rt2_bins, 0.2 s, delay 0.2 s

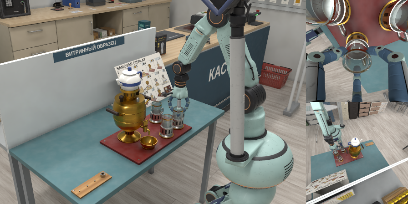R 338 -19 97, 0 0 -100, 58 -82 0, 52, tips 0 -34 146, 30 17 146, -29 17 146. Base. Camera -483 1225 879, 56 -70 -44, -77 -64 3

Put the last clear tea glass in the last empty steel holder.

0 128 128 128 128 128 128 152 128 123 129 134 132 129 122 131 129 128 128 128
